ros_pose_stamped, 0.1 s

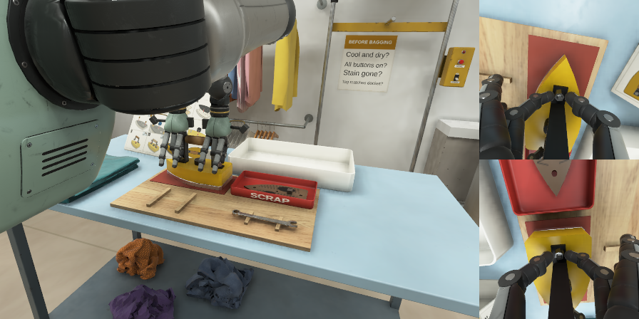R 620 -93 94, -1 0 -100, -100 3 1, 16, tips 0 -18 145, 23 91 139, 0 16 146, -23 90 139. L 623 53 93, 0 -1 -100, 100 7 0, 15, tips 0 18 145, 23 -86 142, 0 -15 145, -23 -87 141. Base. Camera -168 -405 417, 89 28 -35, 31 -95 3
right_pose: {position: {x: 0.6203, y: -0.0925, z: 0.0944}, orientation: {x: 0.697, y: -0.717, z: -0.001, w: 0.004}}
right_gripper: {position: 0.0159}
right_thumb: {thumb_x: 0.0000, thumb_y: -0.0177, thumb_z: 0.1446}
right_index: {index_x: 0.0230, index_y: 0.0907, index_z: 0.1387}
right_middle: {middle_x: 0.0000, middle_y: 0.0159, middle_z: 0.1463}
right_ring: {ring_x: -0.0230, ring_y: 0.0900, ring_z: 0.1386}
left_pose: {position: {x: 0.6228, y: 0.0527, z: 0.0933}, orientation: {x: 0.683, y: 0.730, z: -0.002, w: 0.005}}
left_gripper: {position: 0.0153}
left_thumb: {thumb_x: 0.0000, thumb_y: 0.0182, thumb_z: 0.1445}
left_index: {index_x: 0.0230, index_y: -0.0857, index_z: 0.1416}
left_middle: {middle_x: 0.0000, middle_y: -0.0148, middle_z: 0.1455}
left_ring: {ring_x: -0.0230, ring_y: -0.0872, ring_z: 0.1412}
base: {forward: 0.0000, left: 0.0000, turn_left: 0.000}

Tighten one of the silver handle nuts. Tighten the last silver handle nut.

right_pose: {position: {x: 0.6197, y: -0.0923, z: 0.0945}, orientation: {x: 0.736, y: -0.677, z: -0.001, w: 0.005}}
right_gripper: {position: 0.0132}
right_thumb: {thumb_x: 0.0000, thumb_y: -0.0147, thumb_z: 0.1446}
right_index: {index_x: 0.0230, index_y: 0.1028, index_z: 0.1287}
right_middle: {middle_x: 0.0000, middle_y: 0.0129, middle_z: 0.1463}
right_ring: {ring_x: -0.0230, ring_y: 0.1030, ring_z: 0.1286}
left_pose: {position: {x: 0.6222, y: 0.0526, z: 0.0933}, orientation: {x: 0.644, y: 0.765, z: -0.002, w: 0.004}}
left_gripper: {position: 0.0140}
left_thumb: {thumb_x: 0.0000, thumb_y: 0.0162, thumb_z: 0.1445}
left_index: {index_x: 0.0230, index_y: -0.1027, index_z: 0.1286}
left_middle: {middle_x: 0.0000, middle_y: -0.0138, middle_z: 0.1465}
left_ring: {ring_x: -0.0230, ring_y: -0.1023, ring_z: 0.1292}
base: {forward: 0.0000, left: -0.0001, turn_left: 0.000}
